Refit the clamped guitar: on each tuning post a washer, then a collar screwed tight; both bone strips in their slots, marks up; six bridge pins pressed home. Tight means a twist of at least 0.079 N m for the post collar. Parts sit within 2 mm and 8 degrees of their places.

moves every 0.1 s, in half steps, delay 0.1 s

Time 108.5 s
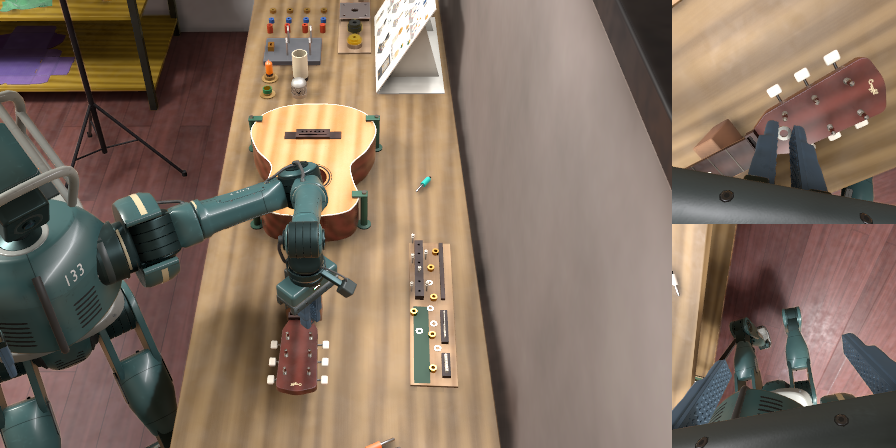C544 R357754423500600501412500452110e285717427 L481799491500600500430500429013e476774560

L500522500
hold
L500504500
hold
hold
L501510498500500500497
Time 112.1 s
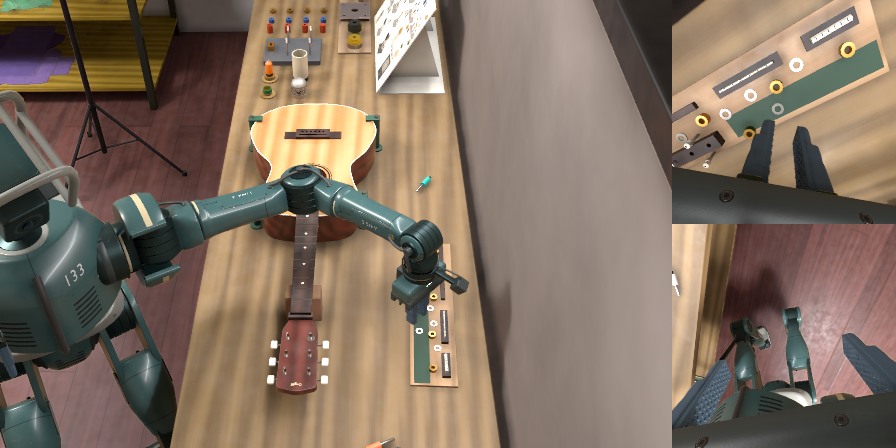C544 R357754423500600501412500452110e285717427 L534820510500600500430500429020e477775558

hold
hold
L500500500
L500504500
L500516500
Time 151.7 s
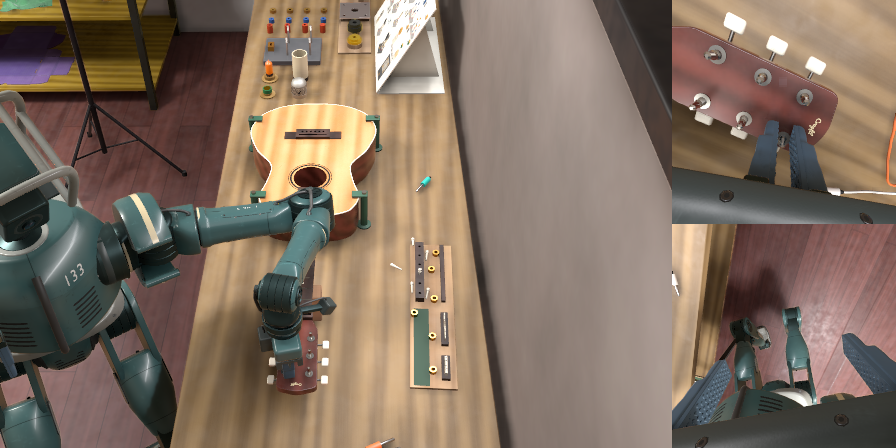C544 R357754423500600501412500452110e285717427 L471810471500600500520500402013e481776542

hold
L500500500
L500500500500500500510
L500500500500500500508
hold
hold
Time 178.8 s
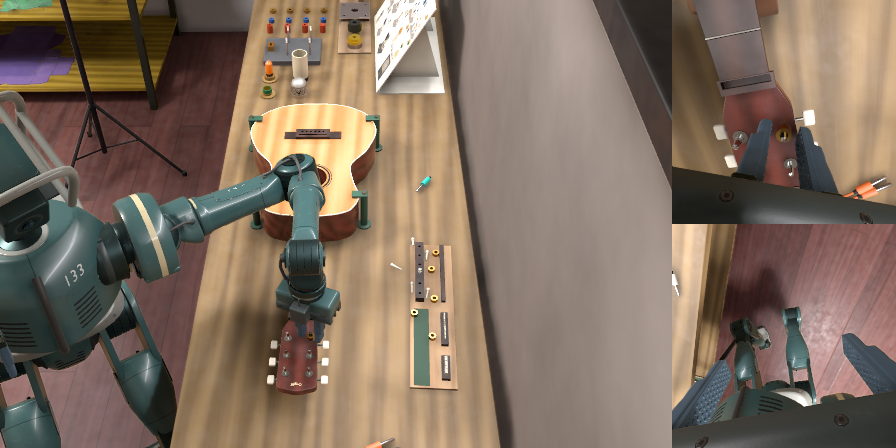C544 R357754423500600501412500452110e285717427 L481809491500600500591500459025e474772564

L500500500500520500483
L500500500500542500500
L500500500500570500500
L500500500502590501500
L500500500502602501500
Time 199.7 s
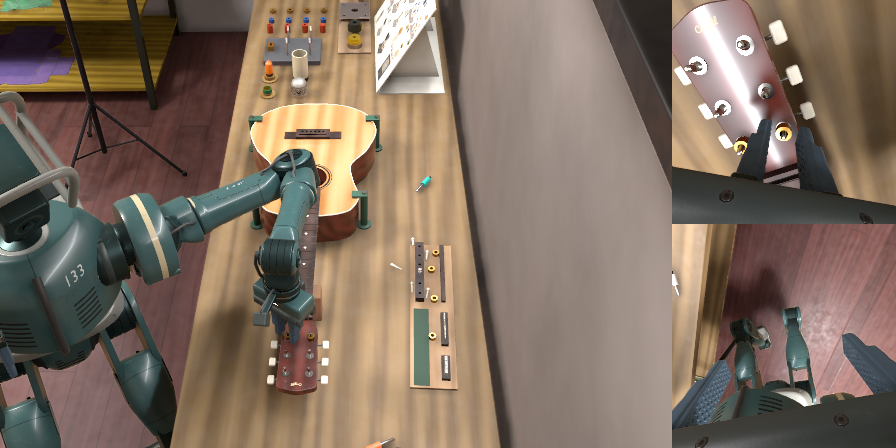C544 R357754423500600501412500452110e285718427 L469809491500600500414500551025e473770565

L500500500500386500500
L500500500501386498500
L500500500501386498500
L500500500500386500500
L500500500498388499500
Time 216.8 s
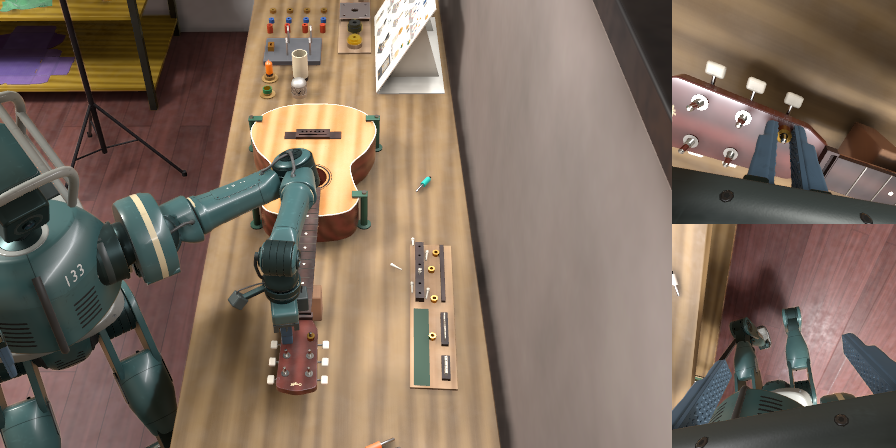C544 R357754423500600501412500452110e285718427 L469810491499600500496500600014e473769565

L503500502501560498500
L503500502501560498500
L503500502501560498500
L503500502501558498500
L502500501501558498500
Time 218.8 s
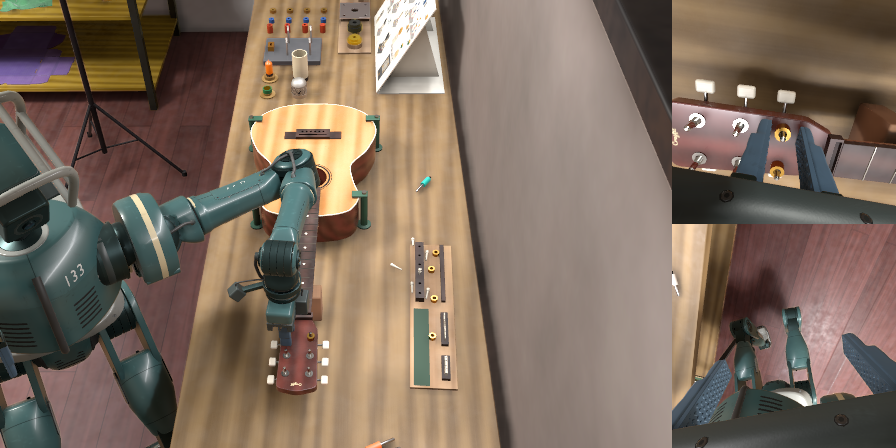C544 R357754423500600501412500452110e285718427 L469810491500600500501500600026e473770565

L500500500498384499500
L500500500498384499500
L500500500500384500500
L500500500500384500500
L500500500500384500500
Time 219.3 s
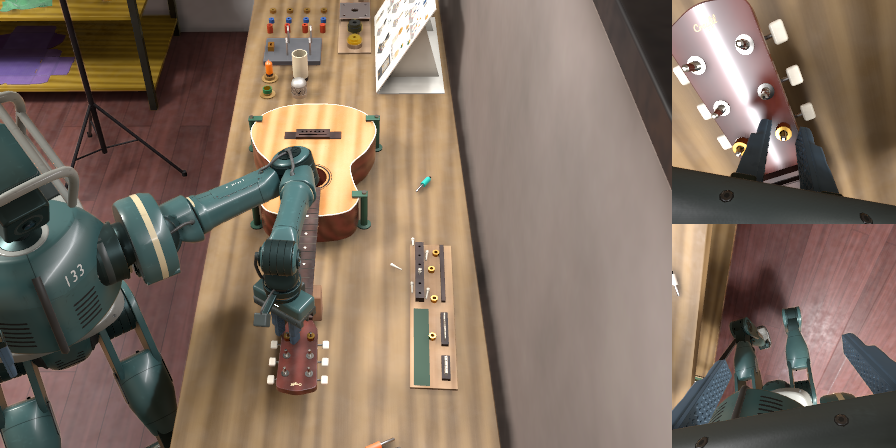C544 R357754423500600501412500452110e285718427 L469810491500600500413500550026e473769565

L500500500500384500500
L500500500500392500500
L500500500500430500500
hold
L500500500500496500500
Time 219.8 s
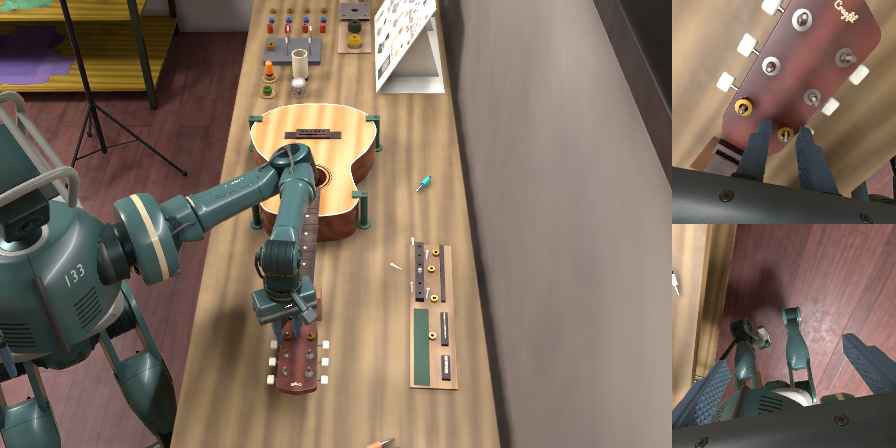C544 R357754423500600501412500452110e285718427 L469810491500600500408500460026e472767565

hold
L500500500500504500483
L500500500500520500500
L500500500500538500500
L502500501501550498500
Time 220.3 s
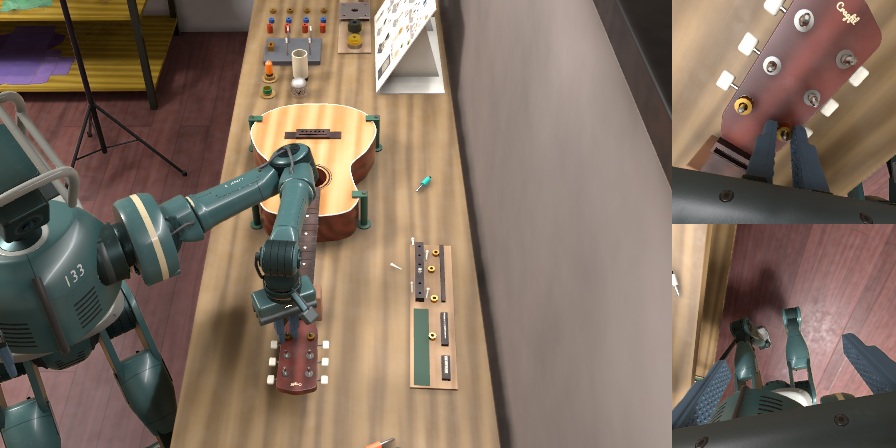C544 R357754423500600501412500452110e285718427 L469810491499600500407499464014e472767565

L500500500501556498500
L500500500500560500495
L500500500500558500500
L500500500500558500500
L500500500500500500500
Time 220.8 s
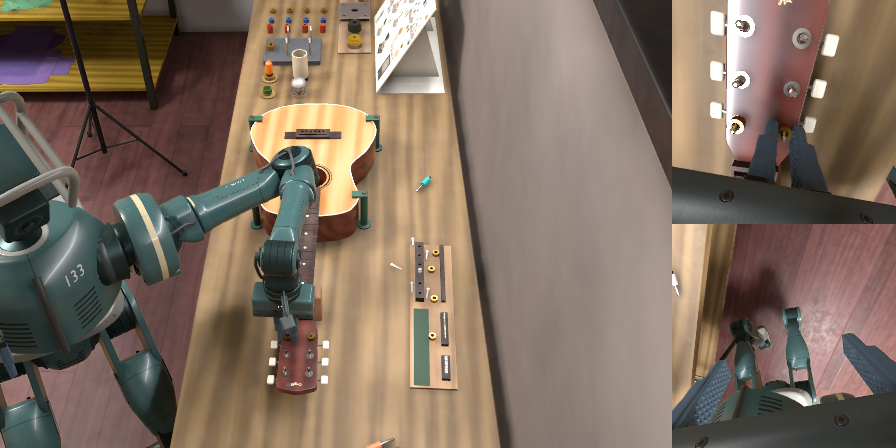C544 R357754423500600501412500452110e285718427 L469810491500600500401500513013e473768565

hold
hold
hold
hold
L500500500500504500500
L500500500500524500500
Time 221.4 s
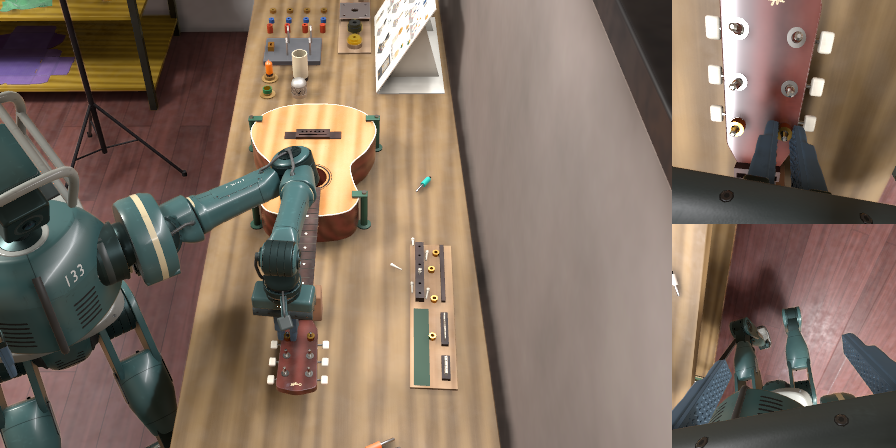C544 R357754423500600501412500452110e285718427 L469810491500600500401500513013e473768565

L500500500500544500500
L500500500500536500500
hold
hold
hold
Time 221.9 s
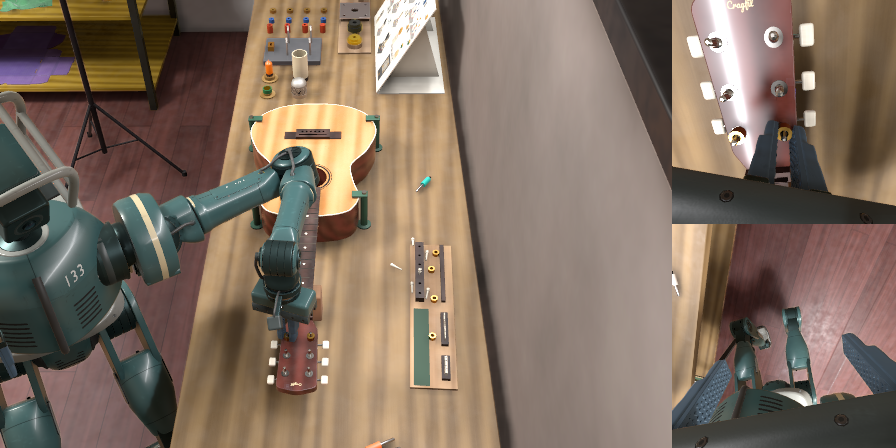C544 R357754423500600501412500452110e285718427 L469810491500600500406500534013e473769565

L500500500500510500500
L500500500500520500500
hold
L500500500500506500500
hold
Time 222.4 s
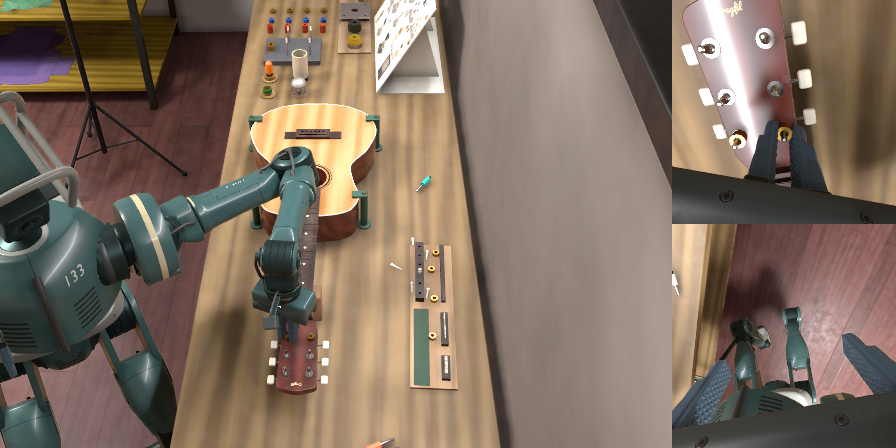C544 R357754423500600501412500452110e285718427 L469810491500600500409500542013e473769565

hold
L500500500500502500510
L500496500500502500508
L500480500
L504464501500494500500
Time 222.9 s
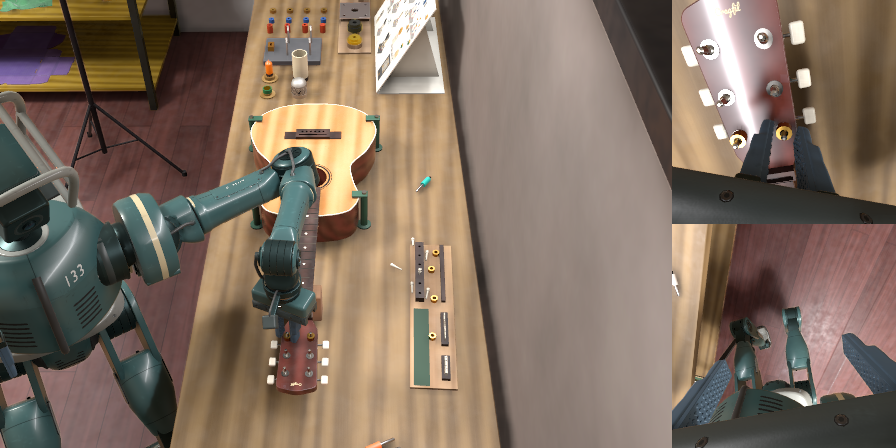C544 R357754423500600501412500452110e285718427 L469809491500600500410500543021e473769565

L534460506500470500500
L567466515500444500500e491472511
L587486521500428500500e475432527
L598506521501420498500e478436519
L603518522501418498500e490464505
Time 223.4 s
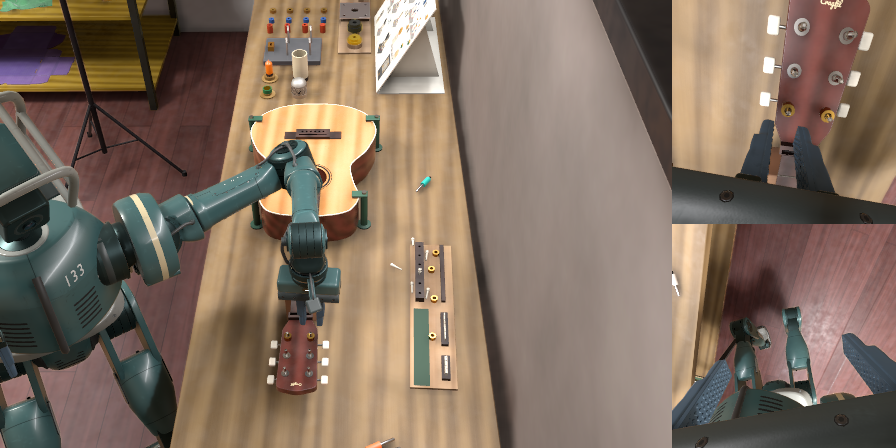C544 R357754423500600501412500452110e285718427 L481802494499600500400499510021e472765566

L601524521499420497500
L603528522499418497500
L600530522501418498500
L594532521500424500500
L583532519500430500500e516516475
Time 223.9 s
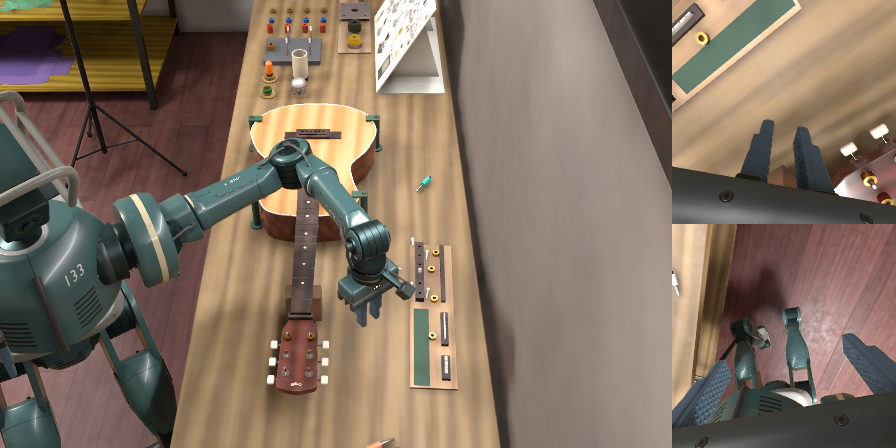C544 R357754423500600501412500452110e285717427 L508807500500600500421500439021e472763564

L586532518501428498500e509472468
L592534520501424498500e511454454
L592532520499424497500
L583534519499432497500
L563530513499446497500
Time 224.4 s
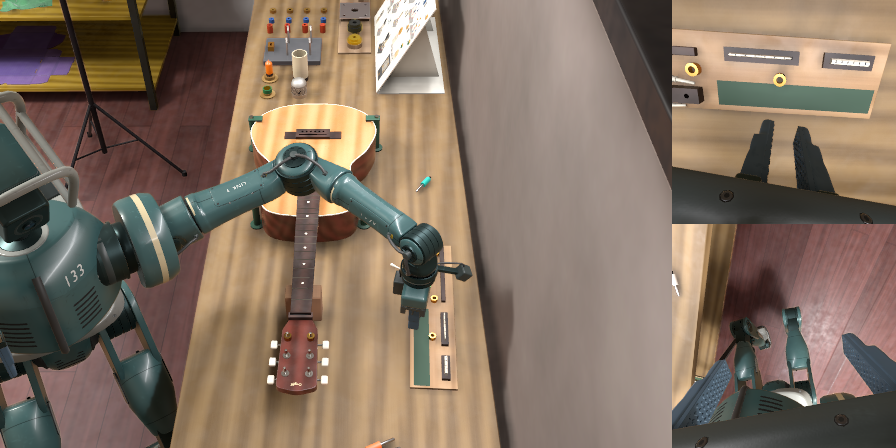C544 R357754423500600501412500452110e285718427 L534816505500600500483500401021e476758554

L539526506501462498500
L519516503501480498500
L508508503
L502502501498498499500
hold
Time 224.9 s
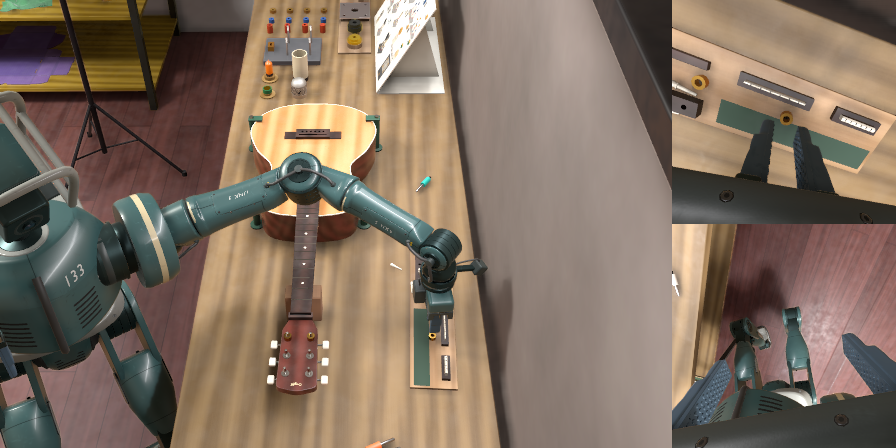C544 R357754423500600501412500452110e285718427 L541821507500600500507500400021e478757545

hold
L499510497
L501522496
L501530496
L501534498
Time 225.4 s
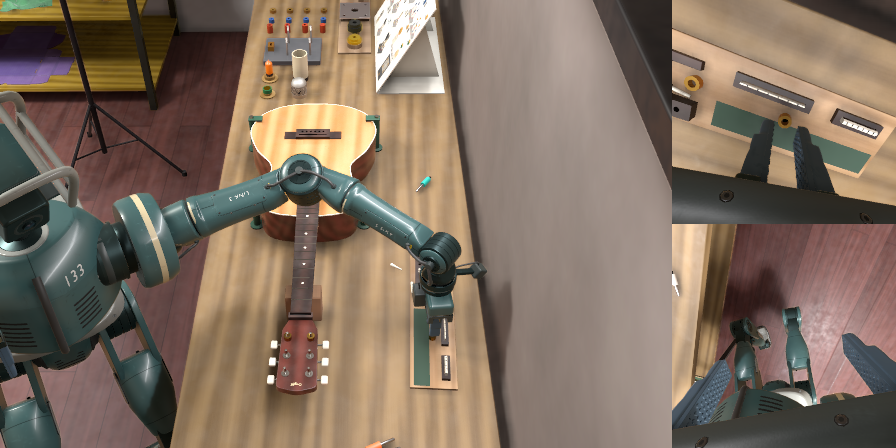C544 R357754423500600501412500452110e285718427 L541823506501600500507500400021e478758545

L500532500
L499524502
L500514500
hold
L500500500
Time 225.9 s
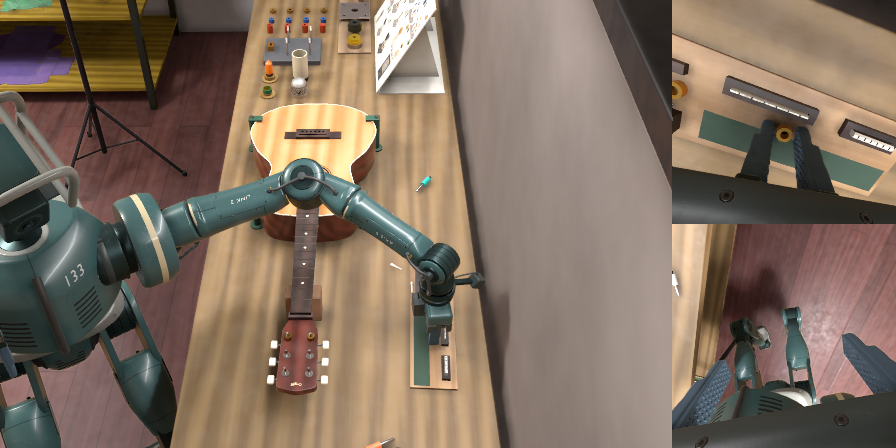C544 R357754423500600501412500452110e285718427 L542830506501600500507500400021e479760544

hold
L500500500501500503486
L500500500
hold
hold
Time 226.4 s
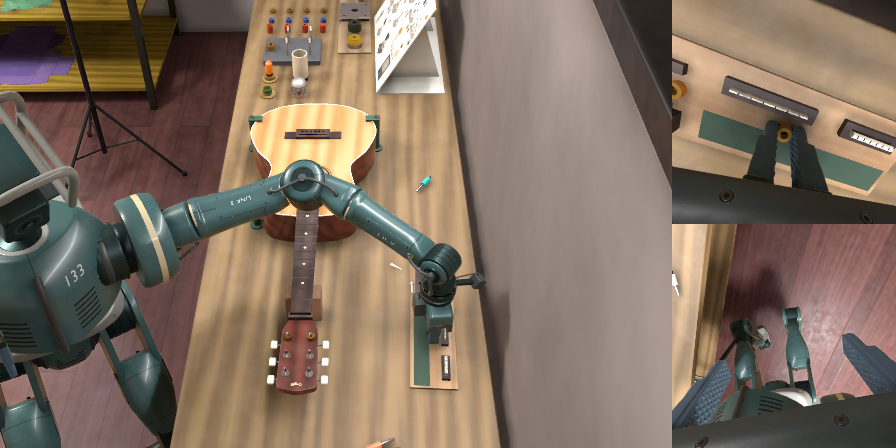C544 R357754423500600501412500452110e285718427 L542830506499600500507500400014e479760543

L500496500
L500478500
L497456498
L476436489501486498500
L452428478501470498500
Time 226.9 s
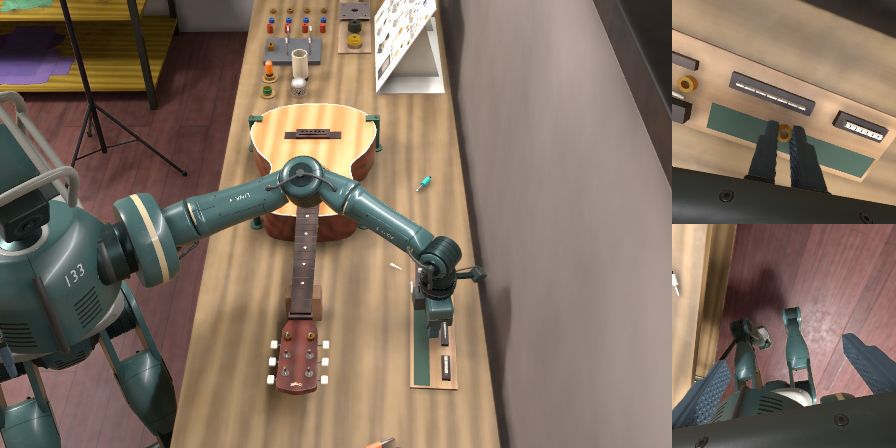C544 R357754423500600501412500452110e285718427 L541824506500600500508500400013e478758544

L426438466500458500500e480482545
L408454461500452500500
L400466459500448500500
L399466458500448500500
L397468457499448502500
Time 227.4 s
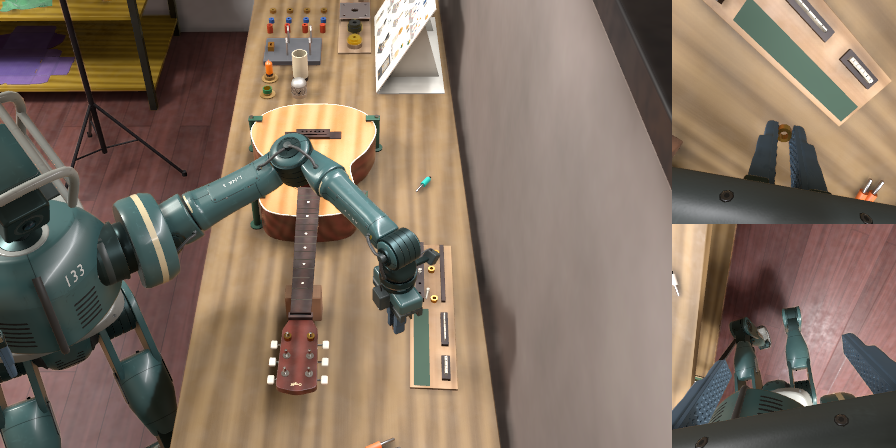C544 R357754423500600501412500452110e285718427 L519810497501600500548500412013e474753555

L399470458499450502500
L399472458499450502500
L397474457499448502500
L402482460499452502500
L411488464499458502500
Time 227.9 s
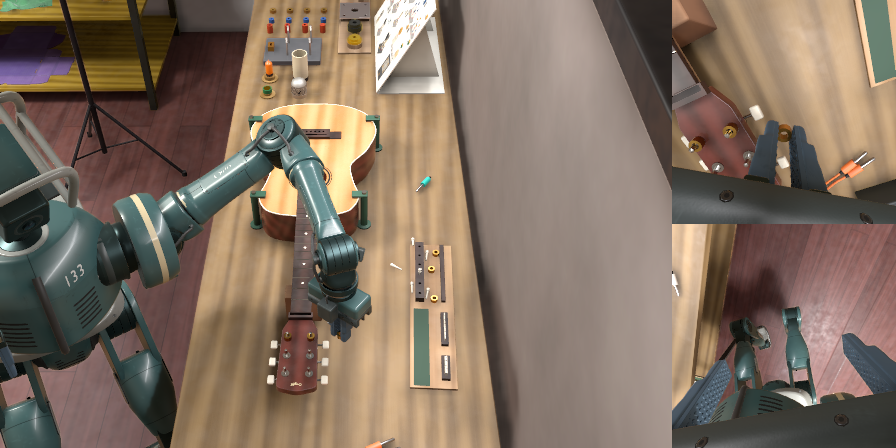C544 R357754423500600501412500452110e285718427 L492803486501600500582499443013e468743557

L437498473501468503500
L460506481501478503500
L482506491499490502500
hold
hold
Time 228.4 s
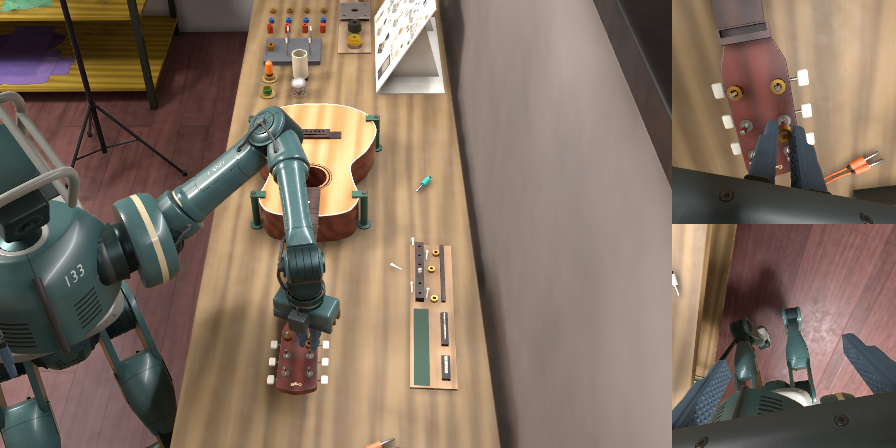C544 R357754423500600501412500452110e285718427 L480803481500600500592500461013e466736553

hold
L499510497
L499518497
L501522498
L500520500
L500520500
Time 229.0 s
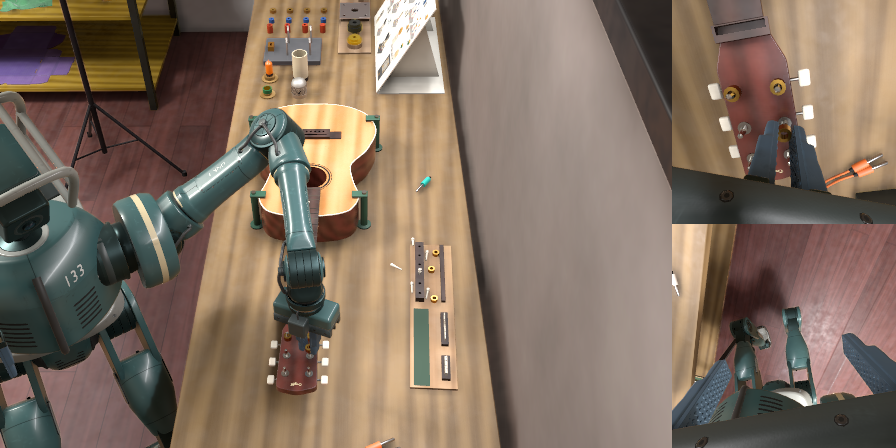C544 R357754423500600501412500452110e285718427 L480806481500600500592500461013e466737552

L500518500
hold
hold
hold
L500504500500546500504
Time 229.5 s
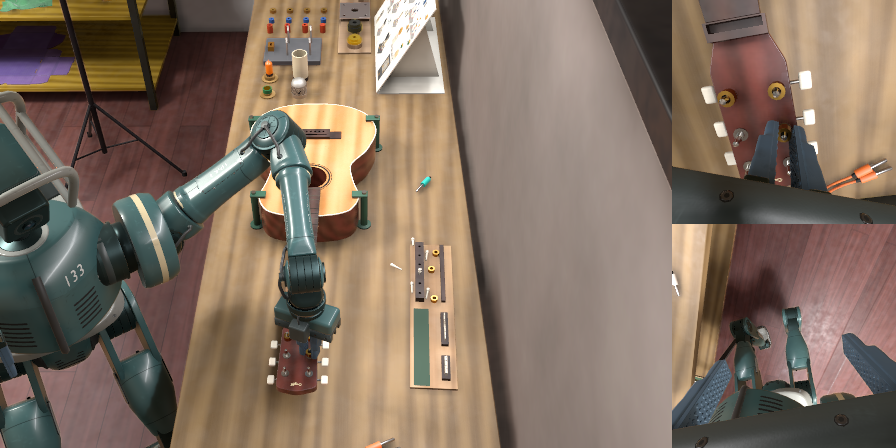C544 R357754423500600501412500452110e285718427 L480809481500600500592500461013e467737552

L500504500500592500500e518536509
L500504500500614500500
L500504500500616500500
L500504500500614500500
L500504500500616500500
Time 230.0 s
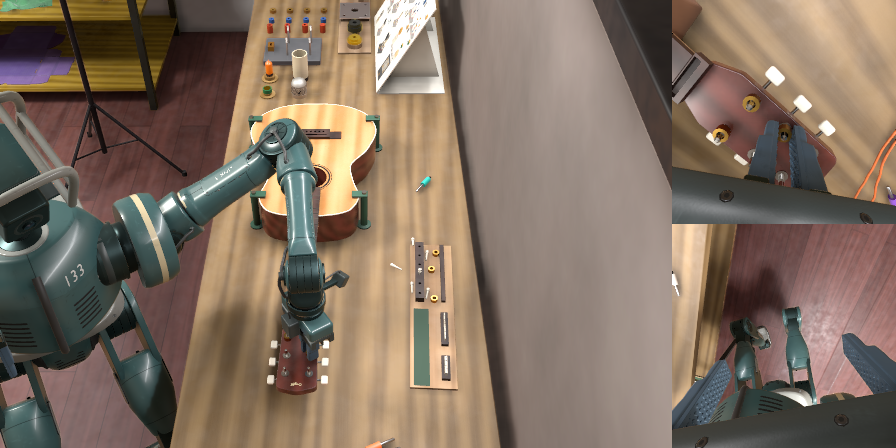C544 R357754423500600501412500452110e285718427 L480809481500600500542500409013e470744554

L500504500500616500500
L500504500502616501500e512532503
L500504500502616501500
L500504500499616502500
L500504500500616500500
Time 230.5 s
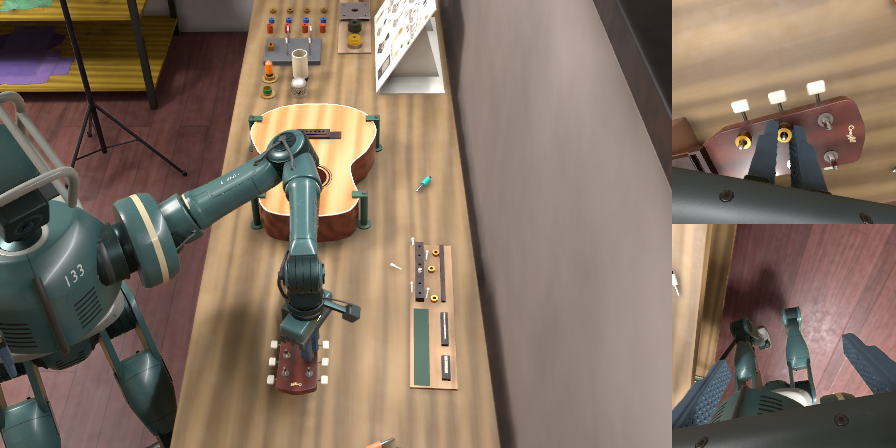C544 R357754423500600501412500452110e285718427 L480809480500600500443500418013e473752555

L500504500502616501500
L500502500502616501500
L502502501500610500500
L502502501500584500500
L502502501502556501500
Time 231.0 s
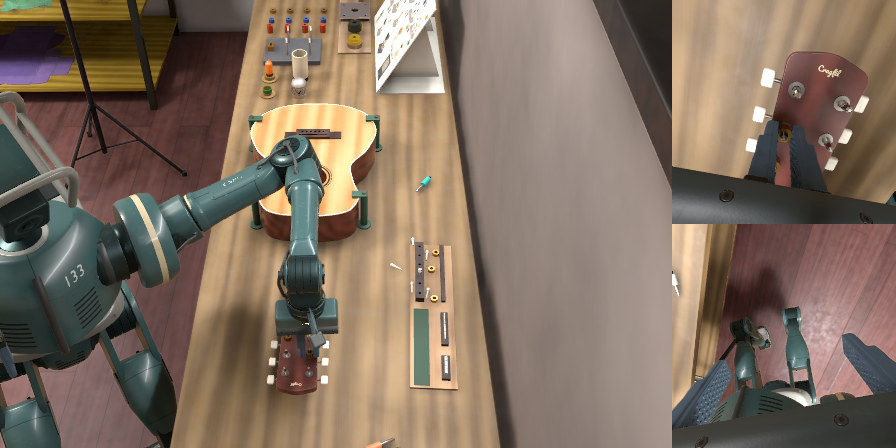C544 R357754423500600501412500452110e285718427 L480809480500600500400500497013e474755555

L502502501502542501500
L502502501500538500500
L502502501500538500500e503512502
L502502501502542501500
L502502501502568501500
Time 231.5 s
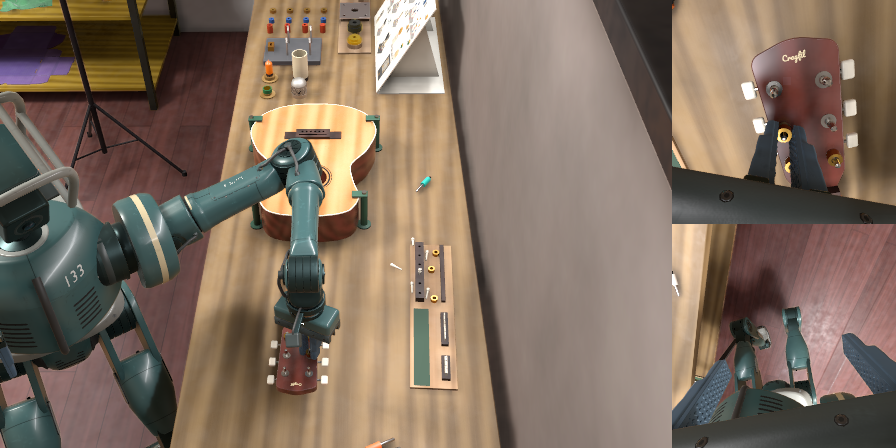C544 R357754423500600501412500452110e285718427 L480809480500600500412500548013e475757555

L502502501500596500500
L502502501500610500500
L502502501502614501500
L502502501502616501500e504512498
L502502501500614500500
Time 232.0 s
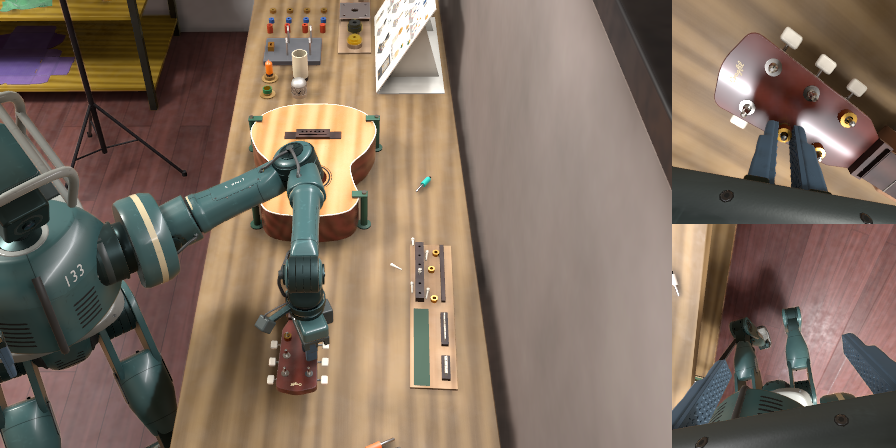C544 R357754423500600501412500452110e285718427 L480809480500600500476500597013e475758555

L502502501500614500500
L502502501500614500500
L502502501500612500500
L502502501500606500500
L502502501500568500500
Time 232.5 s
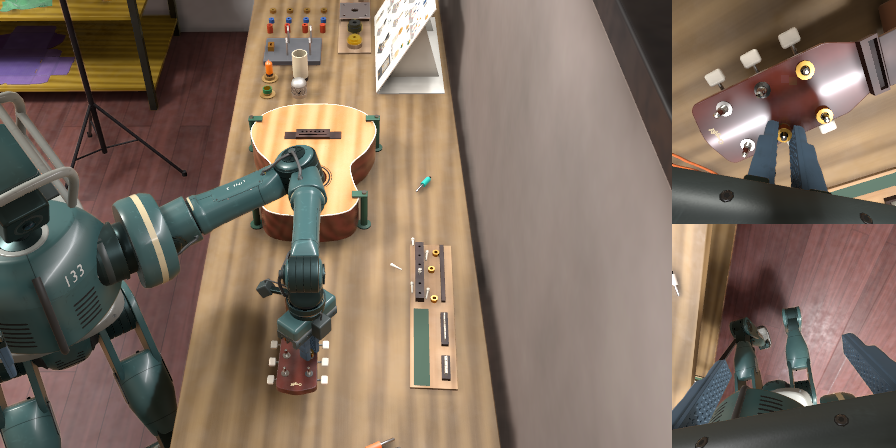C544 R357754423500600501412500452110e285718427 L480809480500600500572500569013e476761555

hold
hold
hold
L502502501500480500513
L502502501500456500500
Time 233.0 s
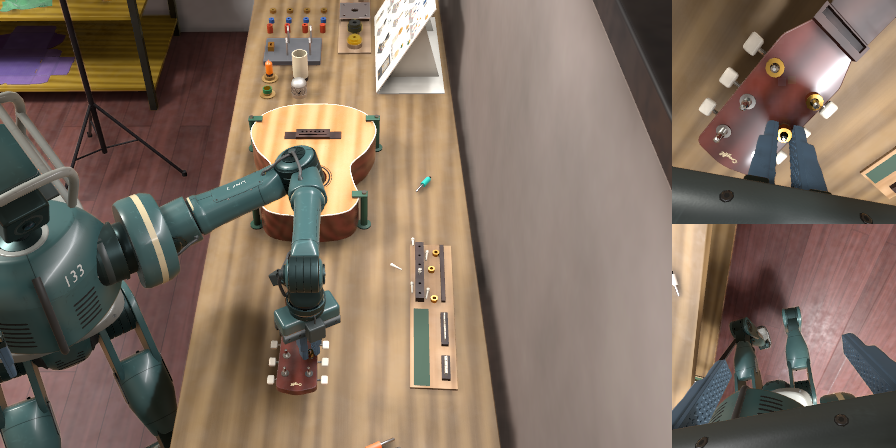C544 R357754423500600501412500452110e285718427 L480809480500600500590500544013e476761555

L500500500500422500500e500498500
L498498499500394500500
L500498500500382500500
L500500500500380500500
L501500498500378500500e499494497
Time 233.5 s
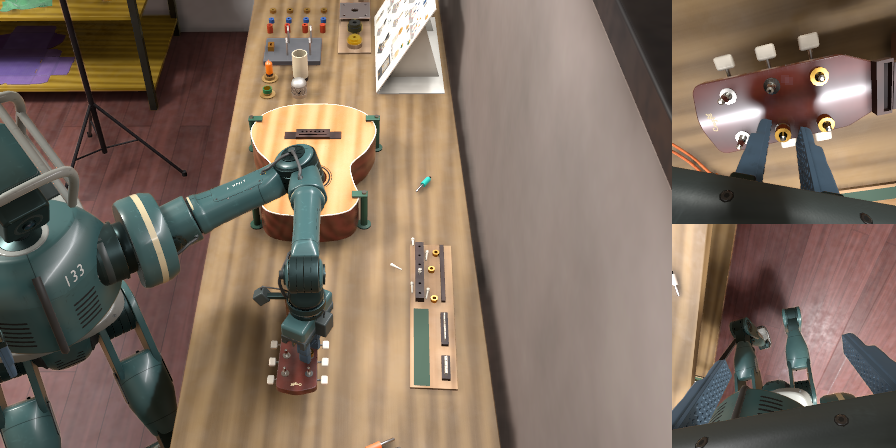C544 R357754423500600501412500452110e285718427 L480809481500600500536500593026e475760555

L501500498500378500500
L500500500500378500500
L500498500500378500500
L500498500500380500500
L500500500500378500500e498494499
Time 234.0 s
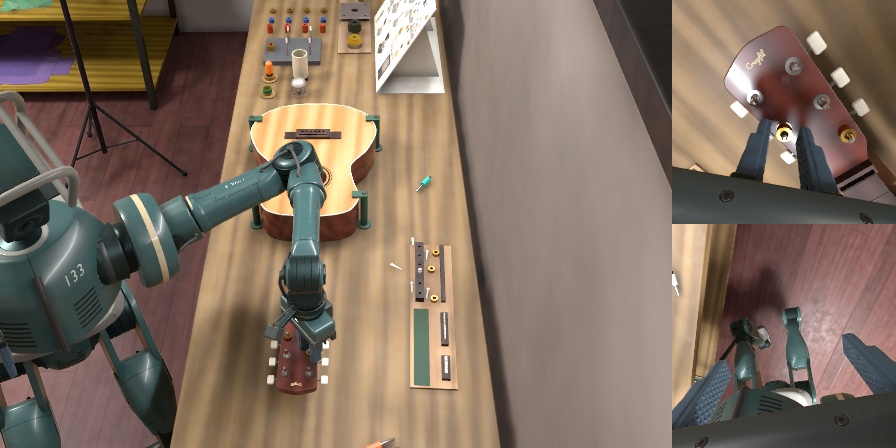C544 R357754423500600501412500452110e285718427 L480809481500600500433500574026e475757555

L500500500500380500500
L500500500501380498500
L500500500501378498500
L498500499500378500500
L500498500500380500500e496488499
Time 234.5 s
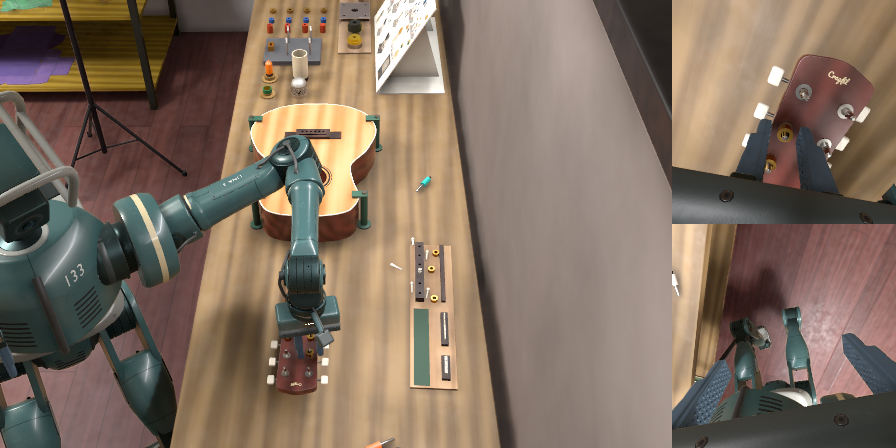C544 R357754423500600501412500452110e285718427 L481809481500600500404500472026e474754555

L500500500500378500500
L500500500500378500500
L500498500501378498500
L500500500501380498500
L500500500500380500500
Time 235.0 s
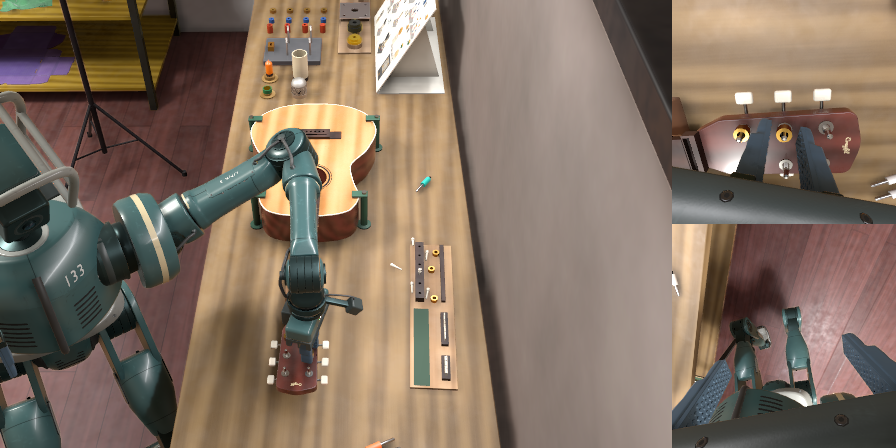C544 R357754423500600501412500452110e285718427 L480809481500600500482500402026e472749555

L498500499500378500500
L500500500500378500500e487470494
L500500500501380498500
L500500500500386500500
L500498500500428500500
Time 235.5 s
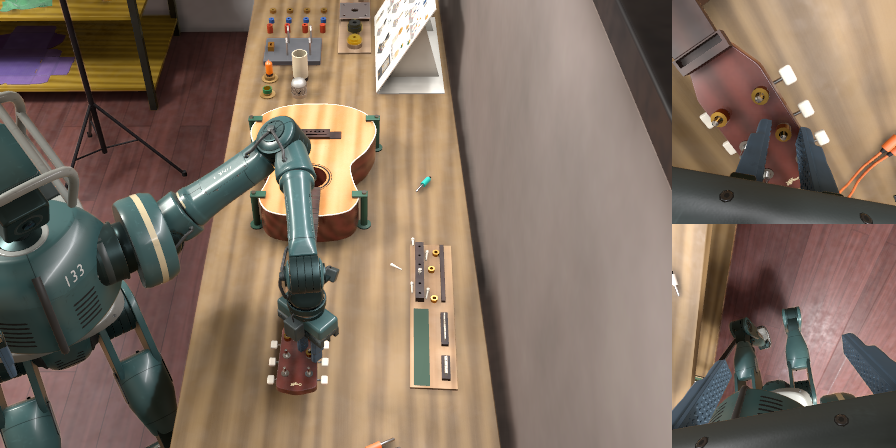C544 R357754423500600501412500452110e285718427 L481809480500600500580500440026e468740553

L500498500500474500500
hold
L500502500500500500500
hold
L499500502500504500482
L500500500500520500500
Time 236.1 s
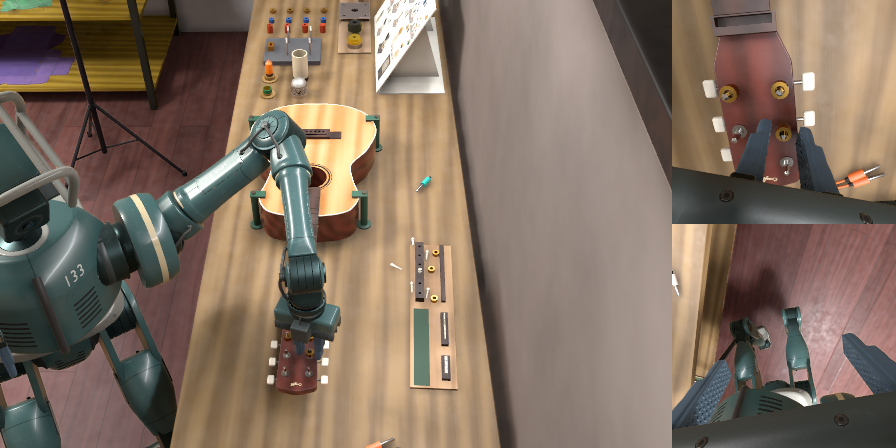C544 R357754423500600501412500452110e285718427 L481809480500600500595500468026e467737552

L500500500500542500500
L500500500500572500500e514528507
L500500500500596500500
L500500500500610500500
L500500500500612500500
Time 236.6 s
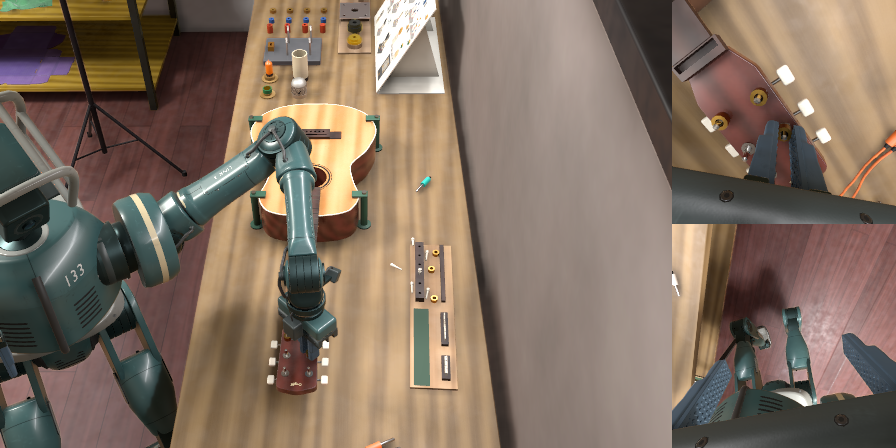C544 R357754423500600501412500452110e285717427 L480809481500600500561500421013e469742554

L500500500499612502504
L500500500500608500500e512532503
L500500500500582500500
L500500500500554500500
L500500500500540500500
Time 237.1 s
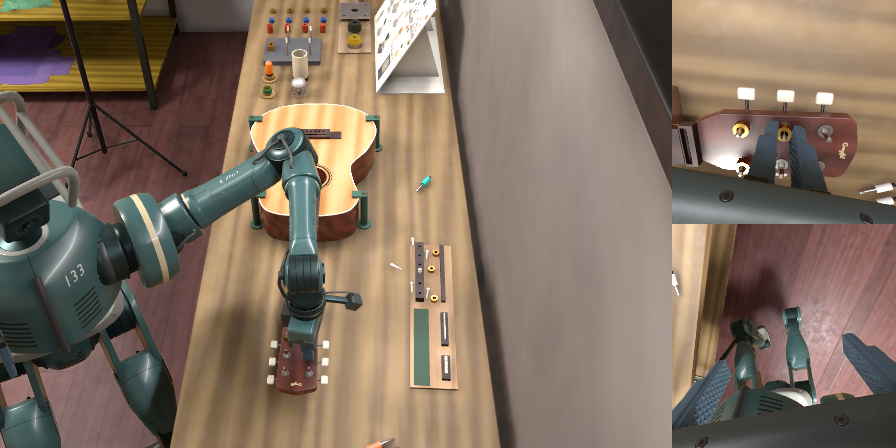C544 R357754423500600501412500452110e285718427 L480809481500600500477500403013e472750555

L500500500500536500500
L500500500500536500500
L500500500500542500500
L500500500500568500500
L500500500502594501500
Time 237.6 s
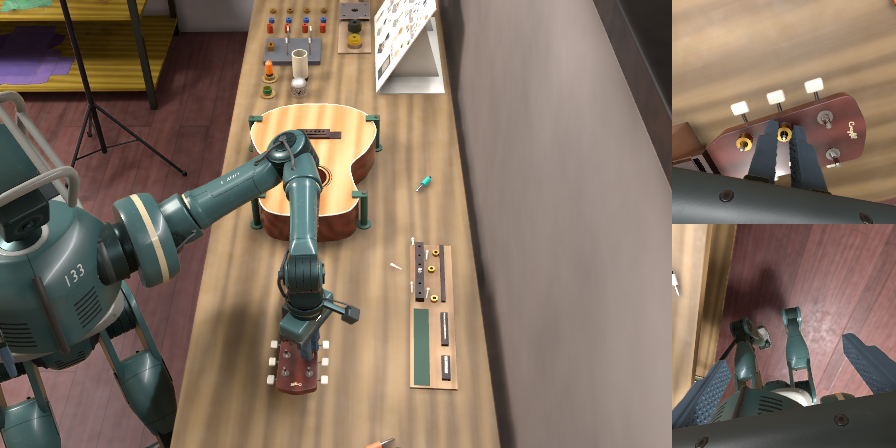C544 R357754423500600501412500452110e285718427 L480809480500600500442500418013e473751555

L500500500502608501500
L500500500499612502500e506522502
L502500501499612502500
L502500501500612500500
L502500501500612500500
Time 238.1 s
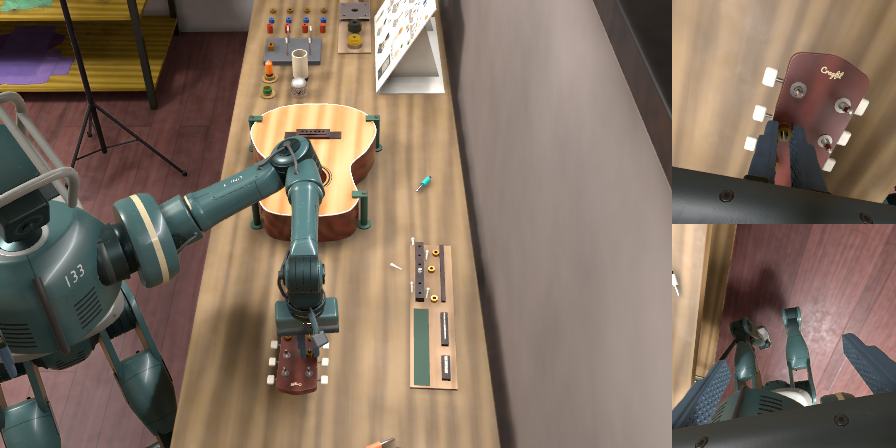C544 R357754423500600501412500452110e285718427 L480809480500600500400500493013e474755555

L502500501502612501500
L502500501502612501500e506514499
L502500501500612500500
L502500501500610500500
L502500501502612501500
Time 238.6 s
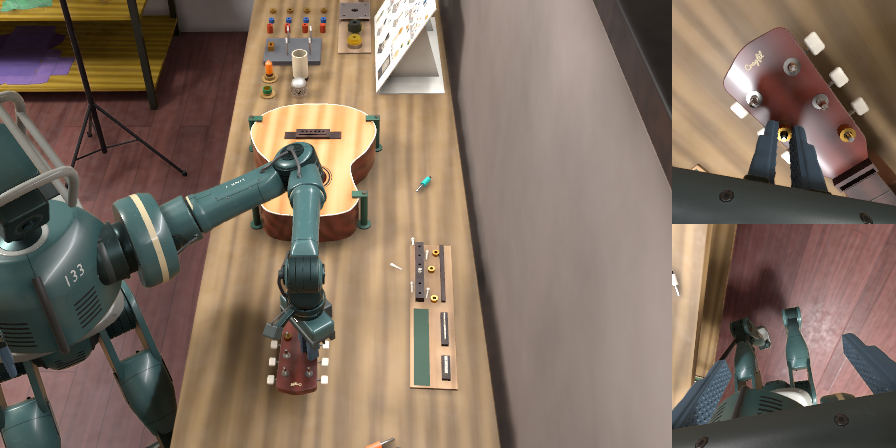C544 R357754423500600501412500452110e285717427 L480809480500600500451500587013e475759555

L502500501502614501500
L502500501500612500500
L502500501500612500500
L502500501500612500500
L502500501500612500500e503512499
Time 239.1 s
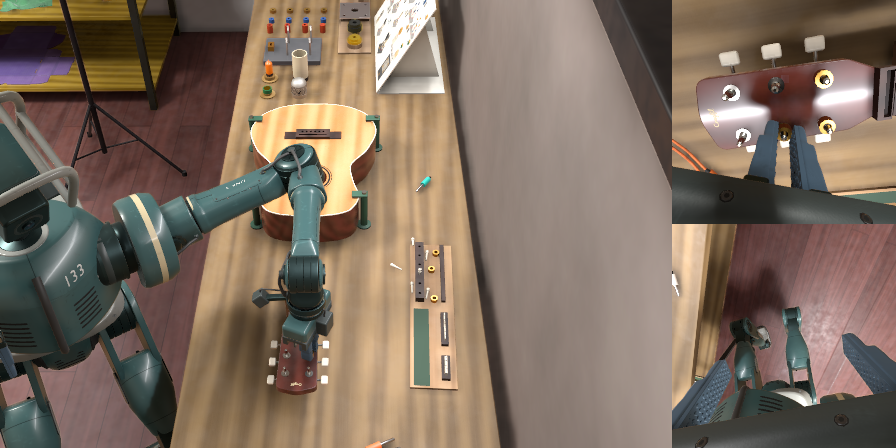C544 R357754423500600501412500452110e285718427 L480809480500600500550500587013e475760555

L502500501500604500500
L502500501500566500500
L502500501500526500500
hold
hold
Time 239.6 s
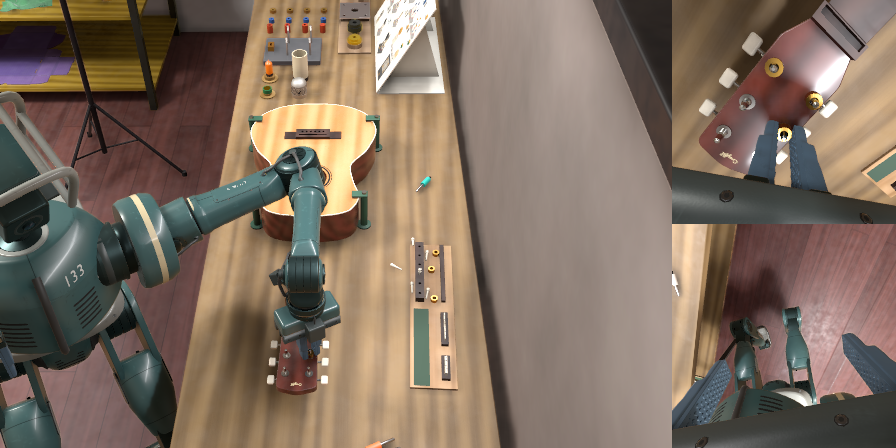C544 R357754423500600501412500452110e285718427 L480809480500600500590500543013e476761555

L502500501500480500512
L502500501500454500500
L502500501500420500500
L500500500500394500500
L498500499500382500500
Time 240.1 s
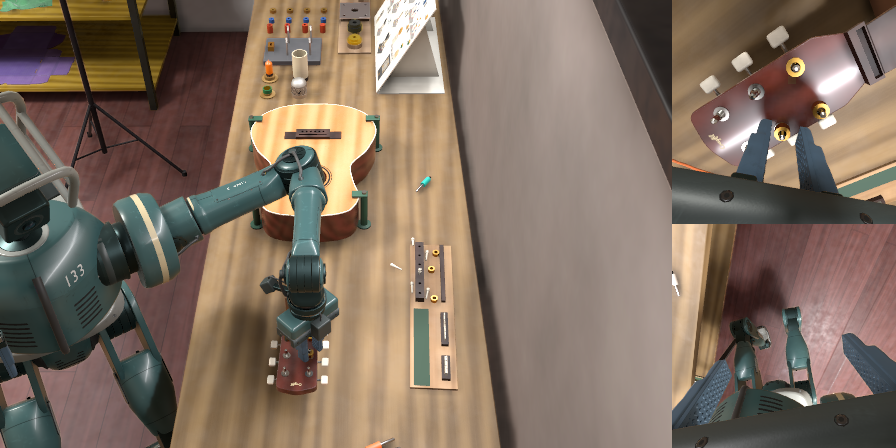C544 R357754423500600501412500452110e285718427 L481809481500600500565500576025e476761556

L498500499500378500500
L500500500500378500500e499496497
L500500500500378500500
L500500500500378500500
L500500500500378500500
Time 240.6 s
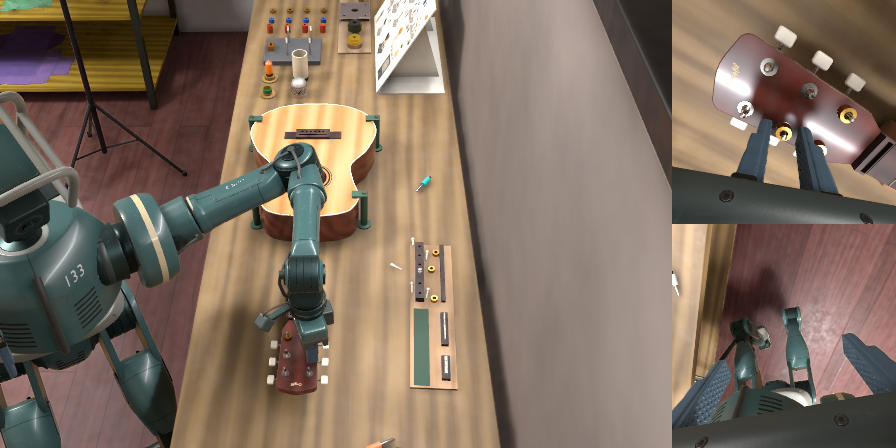C544 R357754423500600501412500452110e285718427 L480809481500600500462500592025e475759555

L500500500500380500500
L500500500500380500500e498494499
L500500500500378500500
L500500500500378500500
L500498500501380498500
